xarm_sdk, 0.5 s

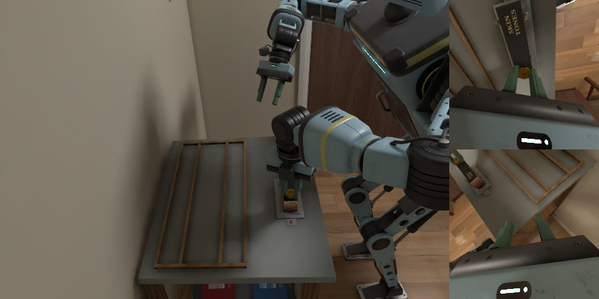R 460 -96 128, 37 54 -75, 82 -58 -2, 46. L 457 275 73, 0 1 -100, -86 51 1, 23. Base. Camera 607 932 754, 1 -78 -62, -99 6 -9
right.set_servo_cartesian([460.1, -96.2, 127.8, -178.7, -41.2, 53.8])
right.set_gripper_position(354)
left.set_servo_cartesian([457.3, 274.8, 72.9, 179.7, 0.3, -120.9])
left.set_gripper_position(179)
base.move(0.0, 0.0, 0.0)

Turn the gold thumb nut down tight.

right.set_servo_cartesian([460.5, -96.3, 128.3, -178.7, -41.2, 53.9])
left.set_servo_cartesian([458.2, 274.7, 72.9, 179.6, 0.3, -133.8])
left.set_gripper_position(2)
